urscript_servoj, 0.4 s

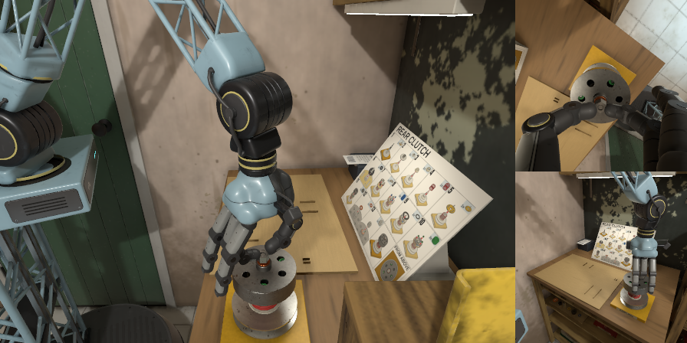R joints 23 30 -27 112 20 42 111, 485 -427 177, 1 -1 -100, -99 -12 -1, 11, tips 0 -19 158, 30 95 176, 0 15 161, -30 96 176. Torso joints 531. Camera 329 -831 570, 31 83 -46, 93 -37 -4
servoj([0.4098, 0.5188, -0.4734, 1.9571, 0.3512, 0.7339, 1.9311])
rq_move(236)
set_thumb([0.000, -0.019, 0.158])
set_index([0.030, 0.095, 0.176])
set_middle([0.000, 0.015, 0.161])
set_ring([-0.030, 0.096, 0.176])
set_torso([0.531])

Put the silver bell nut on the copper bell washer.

servoj([0.2891, 0.5633, -0.6335, 1.9510, 0.4762, 0.7733, 2.4524])
rq_move(255)
set_thumb([0.000, -0.016, 0.156])
set_index([0.030, 0.094, 0.176])
set_middle([0.000, 0.009, 0.157])
